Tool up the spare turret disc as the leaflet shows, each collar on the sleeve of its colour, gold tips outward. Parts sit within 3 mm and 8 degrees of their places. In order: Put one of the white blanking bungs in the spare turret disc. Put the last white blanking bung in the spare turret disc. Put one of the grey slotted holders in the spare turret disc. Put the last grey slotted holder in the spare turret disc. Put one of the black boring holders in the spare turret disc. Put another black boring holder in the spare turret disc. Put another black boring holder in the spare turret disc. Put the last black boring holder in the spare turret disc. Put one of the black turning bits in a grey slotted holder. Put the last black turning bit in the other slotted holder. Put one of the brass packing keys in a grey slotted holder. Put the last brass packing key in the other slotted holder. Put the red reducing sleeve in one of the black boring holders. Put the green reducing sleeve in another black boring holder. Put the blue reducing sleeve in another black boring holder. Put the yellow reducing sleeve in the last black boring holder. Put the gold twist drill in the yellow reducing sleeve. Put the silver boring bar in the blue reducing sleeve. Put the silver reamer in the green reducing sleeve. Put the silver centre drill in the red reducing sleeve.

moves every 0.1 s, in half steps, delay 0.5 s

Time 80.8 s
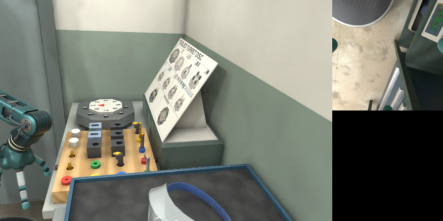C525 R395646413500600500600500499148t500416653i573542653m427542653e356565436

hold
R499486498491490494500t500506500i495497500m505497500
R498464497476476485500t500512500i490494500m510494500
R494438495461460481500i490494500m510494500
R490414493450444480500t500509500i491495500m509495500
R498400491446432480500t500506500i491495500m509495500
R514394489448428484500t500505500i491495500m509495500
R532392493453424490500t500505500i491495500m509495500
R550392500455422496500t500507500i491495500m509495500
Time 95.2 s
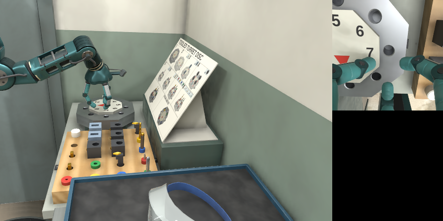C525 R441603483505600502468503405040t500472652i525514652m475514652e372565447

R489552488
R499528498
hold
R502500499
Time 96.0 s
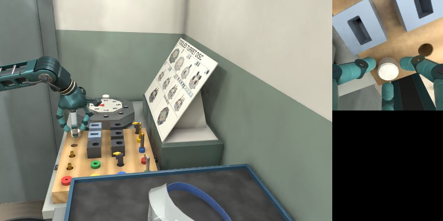C525 R425616455500600500433500426040t500472652i525514652m475514652e348566443

Rt500504500i496498500m504498500
Rt500504500i496498500m504498500
Rt500504500m504498500
Rt500504500i496498500m504498500
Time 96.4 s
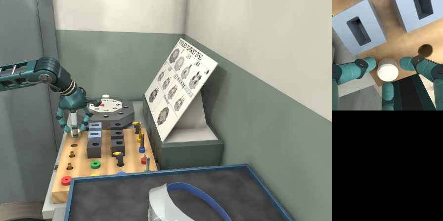C525 R425616455500600500433500426040t500472652i525514652m475514652e348566443

Rt500502499i497498498m504498498
Rt500507497i490494495m510495495
Rt500511495i485491492m515491492
R500496500t500512495i484491492m516491492
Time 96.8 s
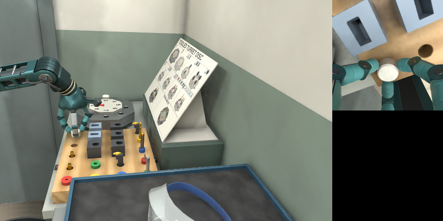C525 R425616455500600500433500426030t500477652i520512652m480512652e348566443

R500478500
R500458500t500511495
R503444500
R506438505
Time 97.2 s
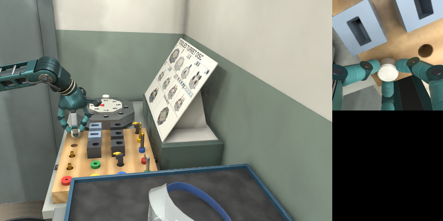C525 R425616455500600500433500426026t500479652i519511652m481511652e348566443

R529436526498504501500
R555440551498508501500
R567462577498510501500
R565488598500510500500
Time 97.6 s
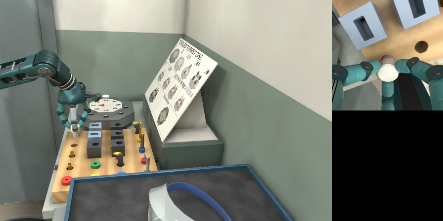C525 R425610455500600500433500426025t500479652i518511652m482511652e348566443

R555504608502508499500
R541512606502506499500
R525528574502504499500
R509540536
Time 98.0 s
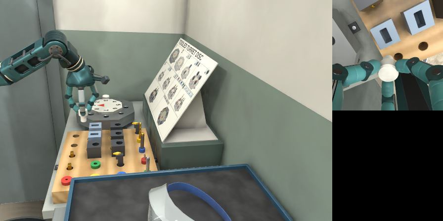C525 R433597462500600499430499429025t500479652i518511652m482511652e359567443

R503530510
R500512500
hold
hold
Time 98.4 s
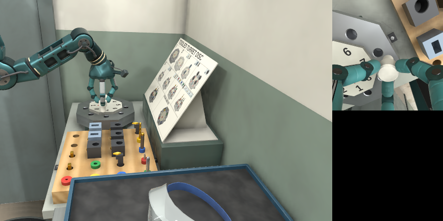C525 R444598482500600498426499432025t500479652i518511652m482511652e374565449

hold
R500504500502502499500
R500508500504502499500
R499510498
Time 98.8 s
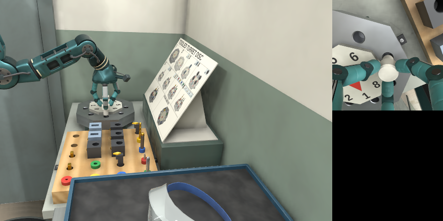C525 R446603487500600499426499433025t500479652i518511652m482511652e375565450

R499510498
R500510500
R500510500
R500510500
